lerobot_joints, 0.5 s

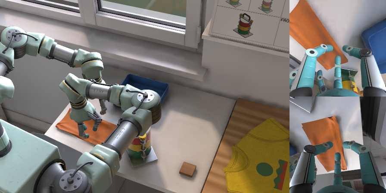R joints 88 6 -93 106 -132 112 106, 402 42 69, 5 -6 -100, -75 66 -8, 30, tips 0 -23 147, 20 12 146, -20 12 147. L joints 105 17 -118 91 -98 80 48, 520 74 68, 0 1 -100, 100 5 0, 30, tips 0 23 147, 20 -12 147, -20 -11 147. Torso joints 265. Base. Camera -309 -677 1205, 60 38 -70, 50 -86 -4
{"right_j1.pos": 88.4, "right_j2.pos": 5.7, "right_j3.pos": -92.5, "right_j4.pos": 106.4, "right_j5.pos": -131.5, "right_j6.pos": 112.1, "right_j7.pos": 105.9, "right_grip.pos": 21, "right_thumb_x.pos": 0.0, "right_thumb_y.pos": -23.1, "right_thumb_z.pos": 146.5, "right_index_x.pos": 20.0, "right_index_y.pos": 11.5, "right_index_z.pos": 146.3, "right_middle_x.pos": -20.4, "right_middle_y.pos": 11.6, "right_middle_z.pos": 146.8, "left_j1.pos": 104.9, "left_j2.pos": 17.4, "left_j3.pos": -117.9, "left_j4.pos": 91.3, "left_j5.pos": -98.1, "left_j6.pos": 79.5, "left_j7.pos": 47.7, "left_grip.pos": 21, "left_thumb_x.pos": 0.0, "left_thumb_y.pos": 23.0, "left_thumb_z.pos": 146.5, "left_index_x.pos": 20.0, "left_index_y.pos": -11.5, "left_index_z.pos": 146.7, "left_middle_x.pos": -20.0, "left_middle_y.pos": -11.4, "left_middle_z.pos": 146.6, "t1.pos": 265.3, "forward.pos": 0.0, "left.pos": 0.0, "turn_left.pos": 0.0}

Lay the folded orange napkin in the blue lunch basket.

{"right_j1.pos": 84.9, "right_j2.pos": 3.5, "right_j3.pos": -88.3, "right_j4.pos": 102.1, "right_j5.pos": -132.2, "right_j6.pos": 113.6, "right_j7.pos": 118.1, "right_grip.pos": 21, "right_thumb_x.pos": 0.0, "right_thumb_y.pos": -23.5, "right_thumb_z.pos": 146.3, "right_index_x.pos": 19.9, "right_index_y.pos": 11.6, "right_index_z.pos": 146.2, "right_middle_x.pos": -20.7, "right_middle_y.pos": 11.9, "right_middle_z.pos": 146.5, "left_j1.pos": 104.9, "left_j2.pos": 17.5, "left_j3.pos": -117.9, "left_j4.pos": 91.3, "left_j5.pos": -98.1, "left_j6.pos": 79.6, "left_j7.pos": 47.5, "left_grip.pos": 21, "left_thumb_x.pos": 0.0, "left_thumb_y.pos": 22.9, "left_thumb_z.pos": 146.5, "left_index_x.pos": 19.7, "left_index_y.pos": -11.6, "left_index_z.pos": 146.5, "left_middle_x.pos": -19.9, "left_middle_y.pos": -11.3, "left_middle_z.pos": 146.7, "t1.pos": 265.3, "forward.pos": 0.0, "left.pos": 0.0, "turn_left.pos": 0.0}
